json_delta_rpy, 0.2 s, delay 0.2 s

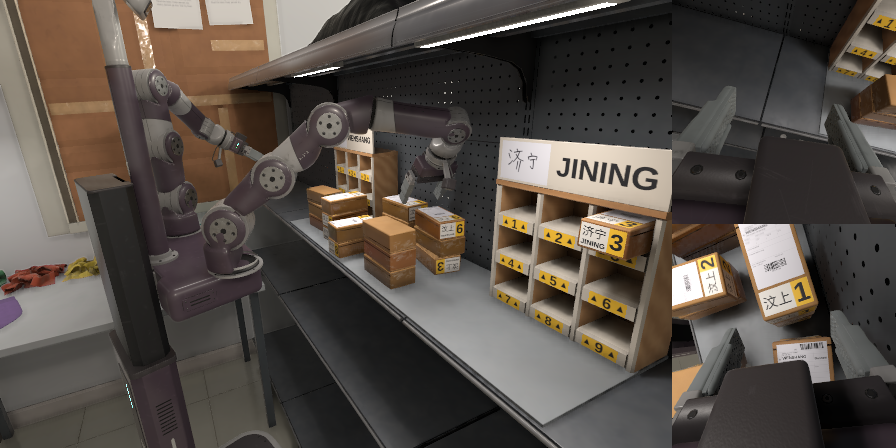R 512 -388 169, 20 54 -82, 93 -37 -3, 91. L 415 288 230, 81 -14 -56, -17 -99 -1, 94. Base. Camera -277 -1005 423, 60 74 -31, 77 -64 -6

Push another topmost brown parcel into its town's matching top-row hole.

{"right": {"position": {"x": 4.7, "y": 0.5, "z": -0.9}, "rotation": {"roll": -0.2, "pitch": -0.2, "yaw": 0.4}}, "left": {"position": {"x": -0.4, "y": 0.1, "z": 0.1}}}
